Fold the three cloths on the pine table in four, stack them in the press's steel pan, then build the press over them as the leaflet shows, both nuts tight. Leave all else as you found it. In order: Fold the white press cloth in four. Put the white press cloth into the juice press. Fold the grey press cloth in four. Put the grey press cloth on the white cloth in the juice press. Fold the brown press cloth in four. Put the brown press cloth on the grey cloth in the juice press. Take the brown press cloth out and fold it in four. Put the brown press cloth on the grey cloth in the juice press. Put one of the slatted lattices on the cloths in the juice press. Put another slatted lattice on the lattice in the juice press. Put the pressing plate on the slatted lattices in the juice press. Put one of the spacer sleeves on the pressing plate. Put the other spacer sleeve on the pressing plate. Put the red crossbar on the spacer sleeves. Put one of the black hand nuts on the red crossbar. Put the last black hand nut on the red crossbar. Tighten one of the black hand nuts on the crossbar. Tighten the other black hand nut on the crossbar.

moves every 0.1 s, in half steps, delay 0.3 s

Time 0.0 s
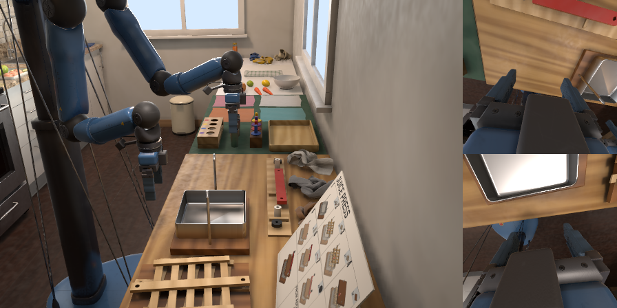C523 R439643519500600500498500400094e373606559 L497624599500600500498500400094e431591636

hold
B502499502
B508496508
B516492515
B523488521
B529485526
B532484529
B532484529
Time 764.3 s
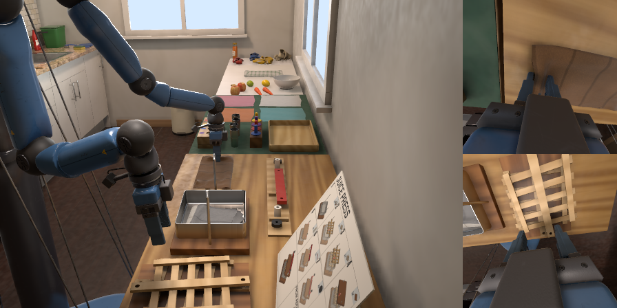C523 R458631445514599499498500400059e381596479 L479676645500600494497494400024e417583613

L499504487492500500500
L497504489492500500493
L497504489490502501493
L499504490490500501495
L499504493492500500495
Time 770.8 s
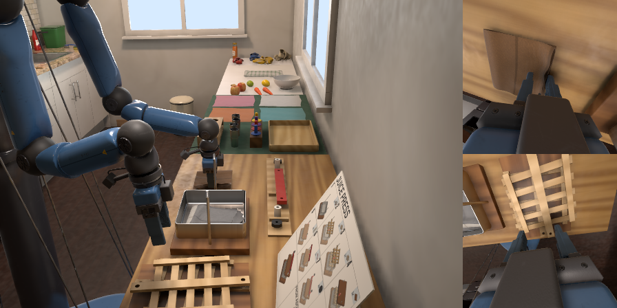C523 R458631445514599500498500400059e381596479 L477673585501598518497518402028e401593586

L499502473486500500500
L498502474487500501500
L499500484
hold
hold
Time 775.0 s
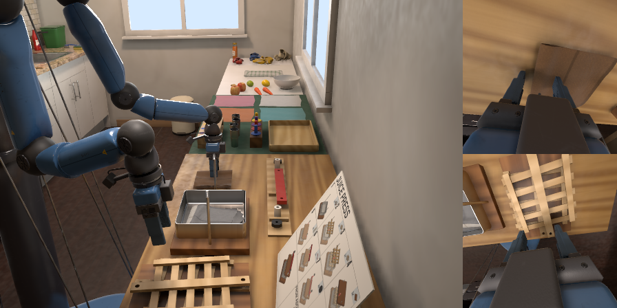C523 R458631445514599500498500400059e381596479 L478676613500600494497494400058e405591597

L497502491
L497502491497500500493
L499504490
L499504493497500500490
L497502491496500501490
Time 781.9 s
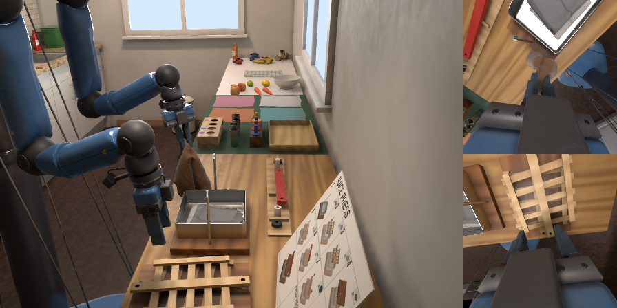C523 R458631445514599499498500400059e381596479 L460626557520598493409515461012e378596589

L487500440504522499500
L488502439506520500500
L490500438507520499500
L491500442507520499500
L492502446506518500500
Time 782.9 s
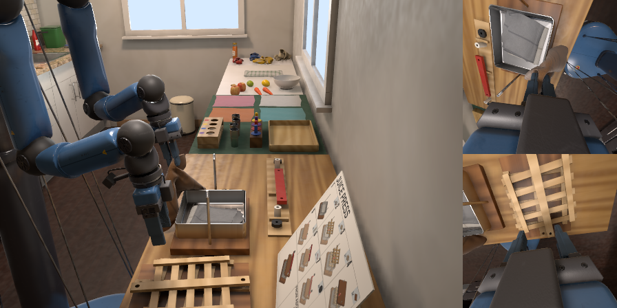C523 R458631445514599499498500400059e381596479 L454627524520598497402521502012e388595578

L497506486
L499502493
hold
L500500500
hold
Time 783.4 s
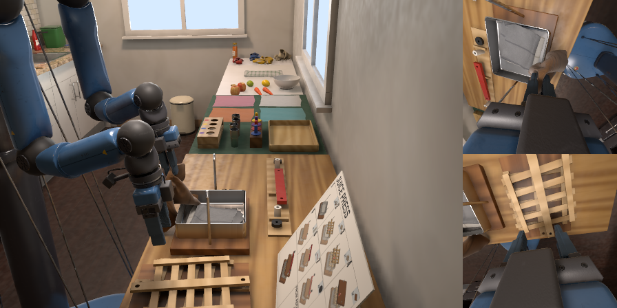C523 R458631445514599500498500400059e381596479 L454629518519598500402519503012e390594575

hold
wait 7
L500490500499500499500
L499478501497500497500
L496470501496500496500
L493470501494500494500
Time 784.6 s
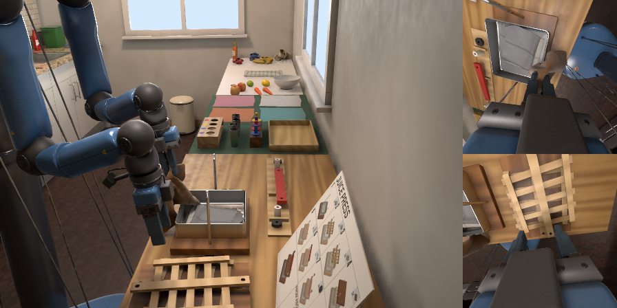C523 R458631445514599500498500400059e381596479 L454629518520598499402520503012e390594575

L486478500494500494500
L479488501496500496500
L472494502
L467498501500500497500
L473508501503500500500
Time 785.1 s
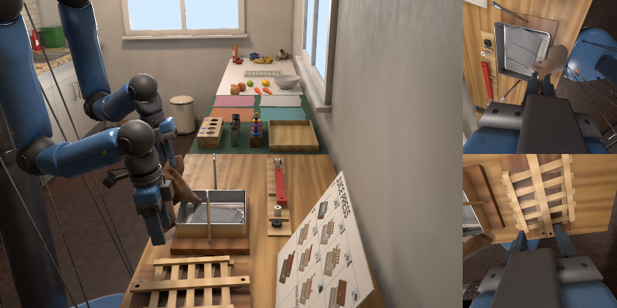C523 R458631445514599500498500400059e381596479 L451622518524597495403524502012e387595577

L483516500504500504500
L489520500504500504500
L494518500504500504500
hold
L500502500
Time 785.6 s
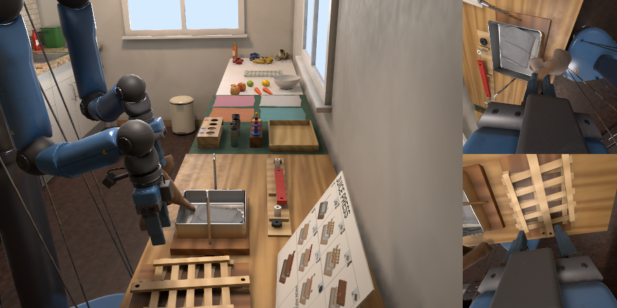C523 R458631445514599500498500400059e381596479 L445624518524597496403524502012e385595579

hold
hold
hold
hold
hold
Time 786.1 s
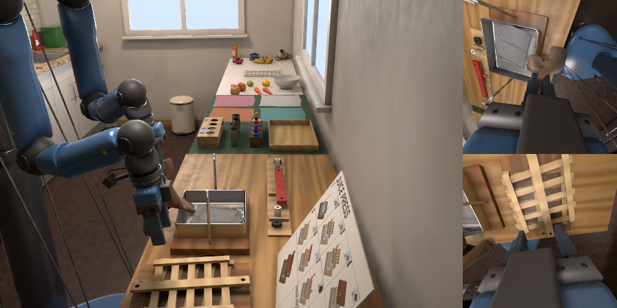C523 R458631445514599500498500400059e381596479 L444626518522597498403522503012e385595579

hold
hold
hold
hold
hold
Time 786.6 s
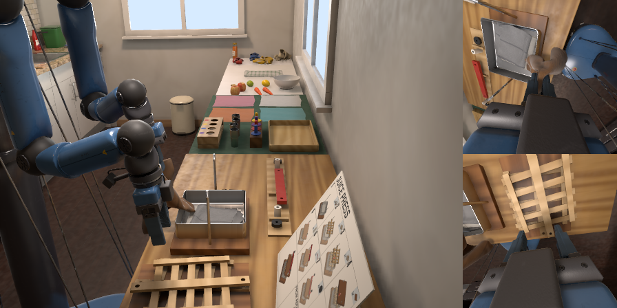C523 R458631445514599500498500400059e381596479 L444626518522597498403522503012e385595579

hold
hold
hold
hold
hold
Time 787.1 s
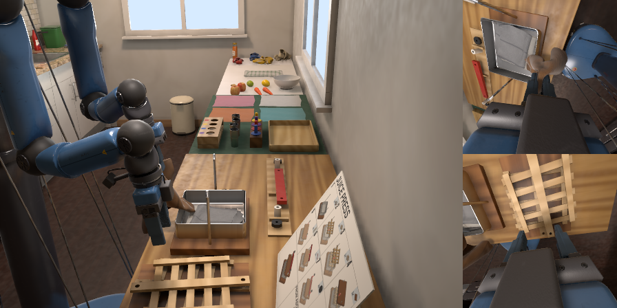C523 R458631445514599500498500400059e381596479 L444626518522597498403522503012e385595579

hold
hold
hold
hold
hold
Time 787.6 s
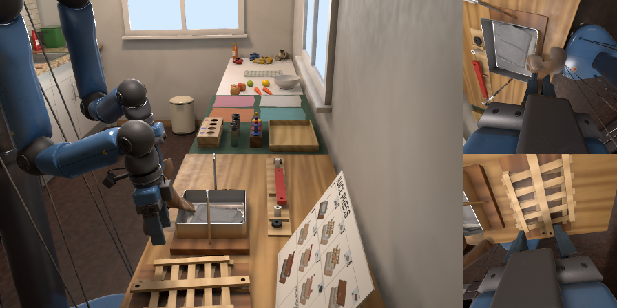C523 R458631445514599500498500400059e381596479 L444626518522597498403522503012e385595579

hold
R499498501500496497500 L500494500497500497500
R500498503500490494500 L501486499494500497500
R499498504503486492500 L501480499493500496500
R499496504504484490500 L501476501493500493500
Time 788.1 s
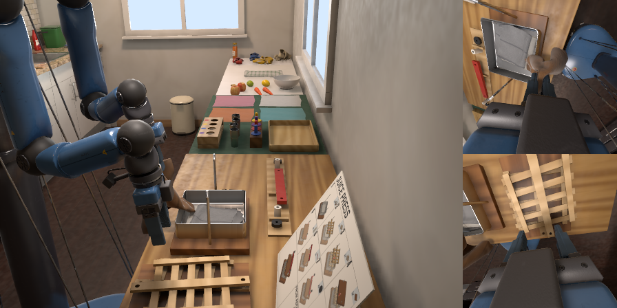C523 R458631445514599500498500400059e381596479 L444626518522597498403522503012e385595579

R500494506503480489500 L503472503492500491500
R498496507502478487500 L504470501490502493500
R498496510502478487500 L504470501490502493500
R498494510503480489500 L503470503490500493500
R497496511504480487500 L504468504490500493500
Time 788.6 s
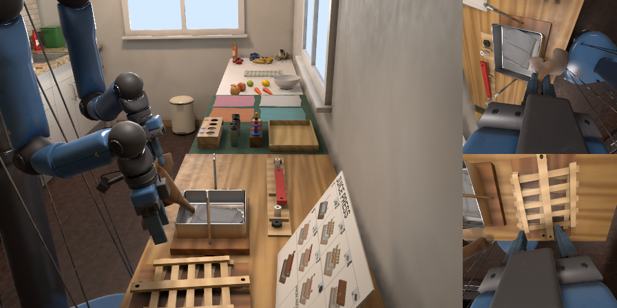C523 R458631446521598504512502401059e378596480 L445621518528596491404528501012e383596581

R498496513503478486500 L506468503490500493500
R498494513502478487500 L504468504490502493500
R498494513503480489497 L504470504492502491500
R498494513503480486500 L504470504492500491500
R500494514502480484500 L504468507493500493500
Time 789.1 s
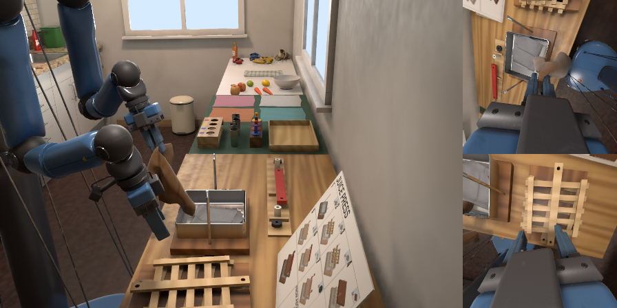C523 R457629449533594513535501406059e373596483 L446611519535592481406535499012e381596584

R500494517503482486500 L506468509493500493500
R498494518503482486500 L506470509492500491500
R498492518503480483500 L504468510492500491500
R500492520503480483497 L505468511494500491500
R498492521503480486500 L507468513494500491500
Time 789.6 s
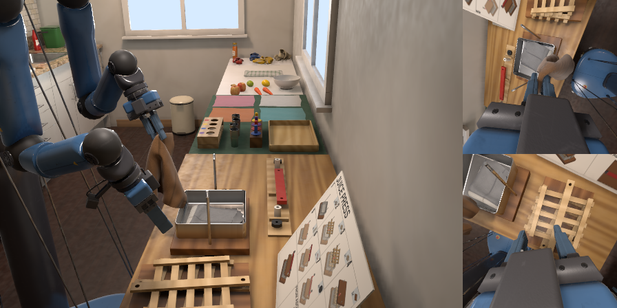C523 R457628453540589522550498414056e370596485 L447603520541588475409542497012e380596586

R498492521503480486500 L505468514492500491500
R500492523502482484500 L505468514492502491500
R498494524502482484500 L505468514493502493500
R498494524503482486500 L505472514493500493500
R498494521503486489497 L504476513496500493500
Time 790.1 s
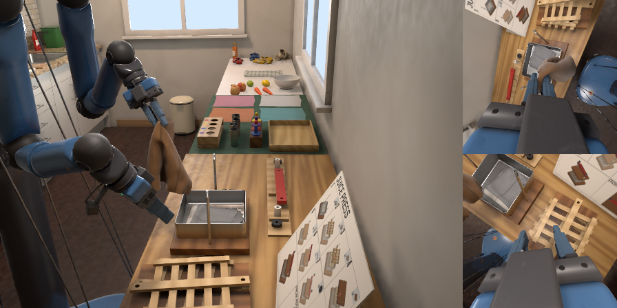C523 R457626458548581533565492425053e367596487 L449595524548582469413549494012e378596588

R498494516503488492500 L504480510497500494500
R500496511502492493500 L504486507496500496500
R500498506500496497500 L501492504
hold
hold
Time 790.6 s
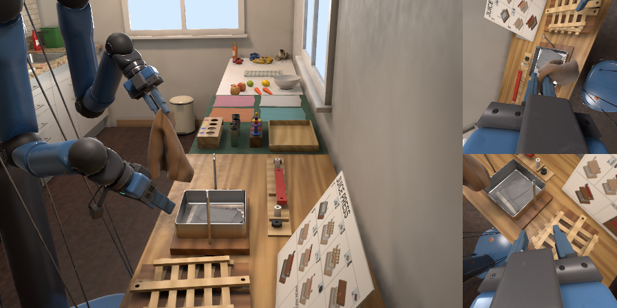C523 R456624464552575542575485435053e365595489 L450587527553577464416554492012e377596589

hold
hold
hold
B500502500
B499506500
B497513500
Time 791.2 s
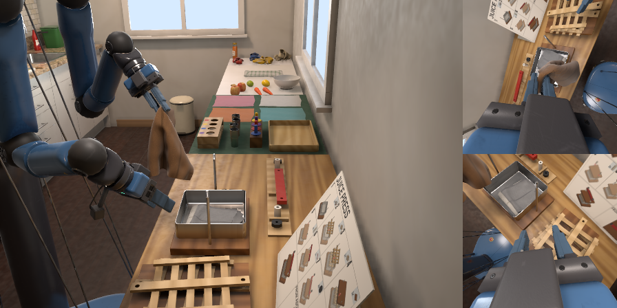C523 R456624465552574543576484436050e365595490 L450586528554576463417555492012e376596590

B496521500
R498496507 B495528500
R500496508499500499500 B494533500
B493538500
B493543500
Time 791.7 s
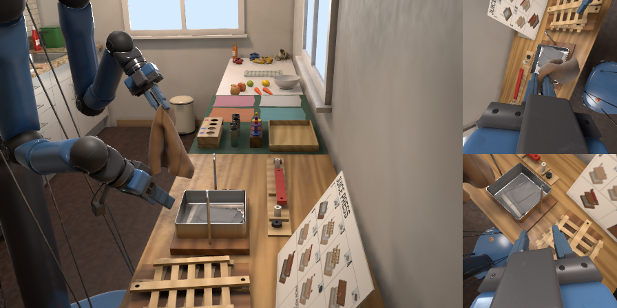C523 R455624473552574543576484436050e364595498 L449586536554576463417555492012e375596599

L500500500 B492547500
B491549500
B491551500
B491552500
B491552500
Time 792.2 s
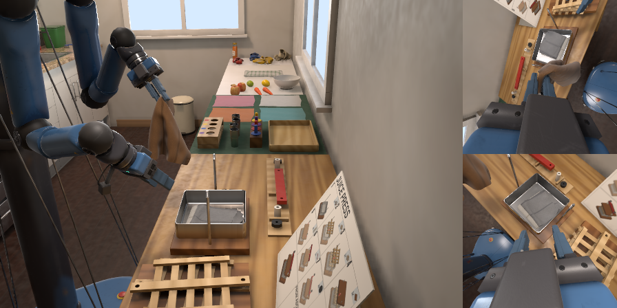C523 R451624498552574543576484436050e360595523 L445587561554576463417555492012e371596623

B491550500
B491549500
B492546500
B493541500
B493536500
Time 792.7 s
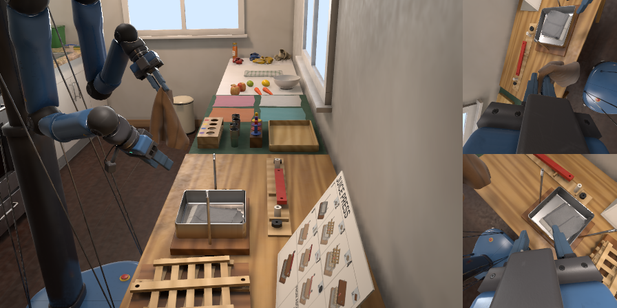C523 R447624525552574543575484437050e356595546 L441586587554576463417555491012e367596646

B494532500
B496526500
B497519500
B497512500
hold
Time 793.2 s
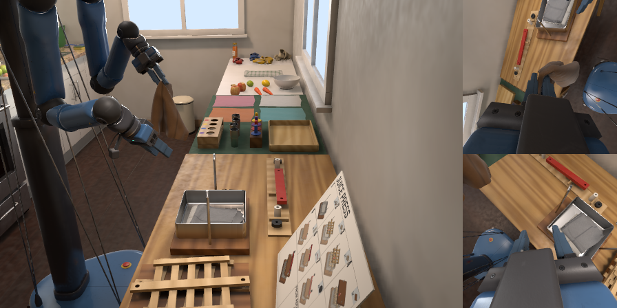C523 R443624546552574543575484436050e352595568 L437586608554576463417555491012e364596668

hold
hold
hold
hold
hold
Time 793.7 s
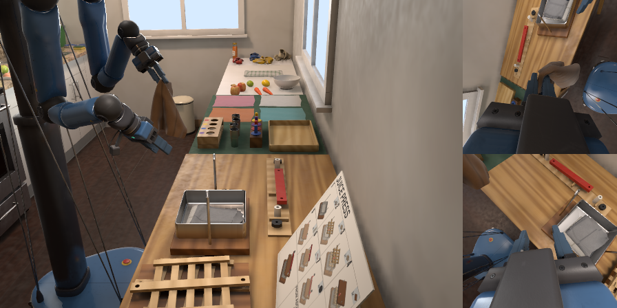C523 R443624549552574543575484436050e351595574 L437586612554576463417555492012e363596674

hold
hold
hold
hold
hold
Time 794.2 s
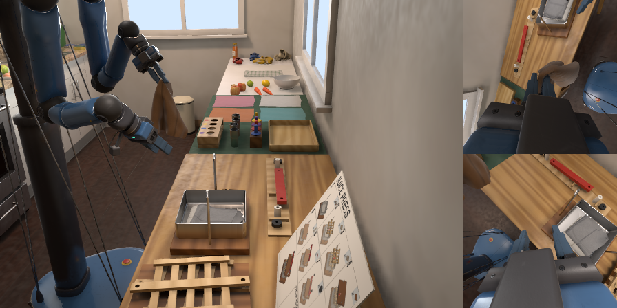C523 R443624550552574543576484437050e351595574 L437586612554576463417555491012e363596674

hold
hold
hold
hold
hold
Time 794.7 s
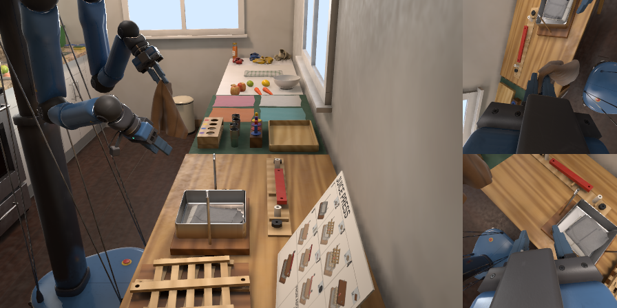C523 R443624549552574543576484436050e351595574 L437586612554576463417555492012e363596674

hold
hold
hold
hold
hold
